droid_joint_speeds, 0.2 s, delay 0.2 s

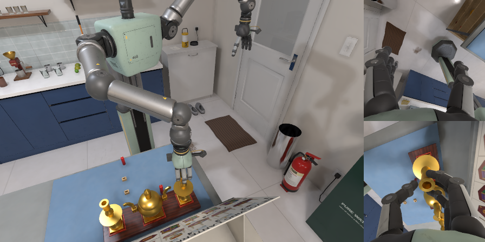R joints 87 27 -103 60 -76 5 161, 647 -254 230, 0 0 -100, 79 -61 0, 37, tips 0 -23 145, 23 12 146, 0 32 147, -23 10 145. L joints -12 136 6 104 -66 41 -149, 455 472 517, 0 0 -100, 0 -100 0, 126, tips 0 76 145, 23 -74 147, 0 -74 147, -23 -74 147. Torso joints 919. Base. Camera 990 -592 906, -55 55 -63, 73 68 -3

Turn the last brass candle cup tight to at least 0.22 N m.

[0.22, -0.03, -0.47, 0.12, 0.26, 0.29, -1.76, 0.56, 0.000, 0.000, 0.000, 0.000, -0.007, 0.004, 0.000, -0.007, -0.002, 0.000, 0.000, 0.000, 0.00, 0.00, 0.00, 0.00, 0.00, 0.00, 0.00, 0.00, 0.000, 0.000, 0.000, 0.000, 0.000, 0.000, 0.000, 0.000, 0.000, 0.000, 0.000, 0.000, 0.000, 0.000, 0.000, 0.00]
